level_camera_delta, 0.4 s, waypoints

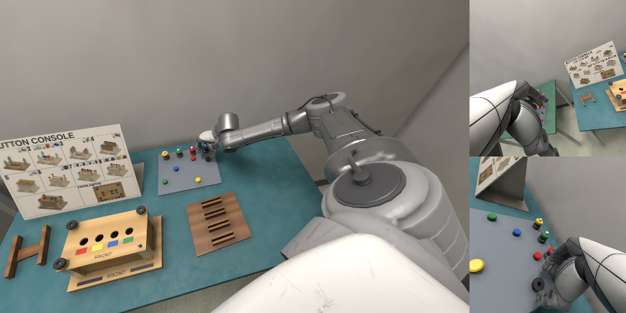R -124 664 630, -1 100 0, -86 -1 51, 39, tips 14 23 134, 26 78 135, 7 78 135, -11 43 71. L -610 136 -160, 0 100 0, 62 0 -79, 104, tips 9 10 133, 25 -112 135, 7 -113 135, -11 -113 131. Base. Head -38 47. Camera 1516, 0 73 68, 100 0 0

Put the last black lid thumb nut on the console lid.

R500525500499500499487t501506500i500492500m500492500r500500500 L500500500500500500500 B500500500 E501500
